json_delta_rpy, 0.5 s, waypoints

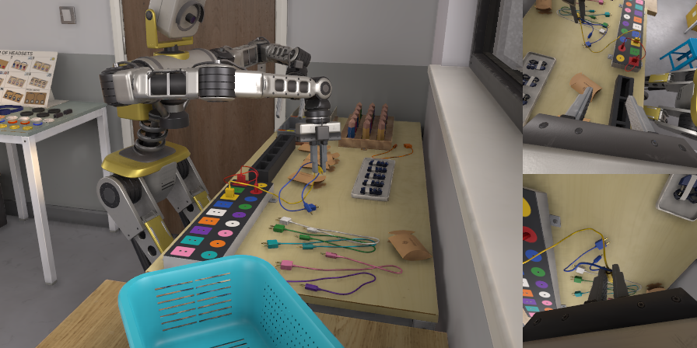R 513 11 872, 14 -16 -98, 74 67 0, 11. L 310 231 949, 17 -65 -74, -97 -26 0, 60. Base. Camera 1025 -1172 1320, -47 81 -34, 86 50 0

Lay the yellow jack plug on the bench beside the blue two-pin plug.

{"right": {"position": {"x": 10.8, "y": 41.0, "z": -75.0}, "rotation": {"roll": -8.0, "pitch": -7.1, "yaw": 11.4}, "grip": 0.00}, "left": {"position": {"x": -0.5, "y": -0.9, "z": 0.5}}}
